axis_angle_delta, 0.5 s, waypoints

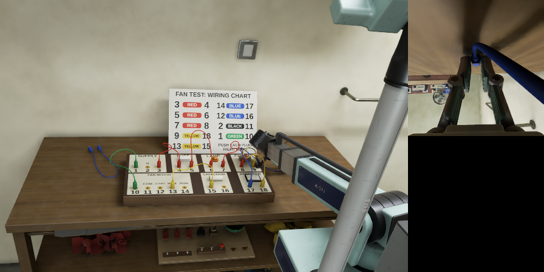R 662 -35 23, 12 -71 -69, 99 16 0, 14. Base. Camera -560 622 884, 85 -18 -49, -16 -98 9

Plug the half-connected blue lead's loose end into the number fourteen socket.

position: -3.8 7.9 16.6; rotation: 0.76 0.03 -0.65 27.3; gripper: 0.0
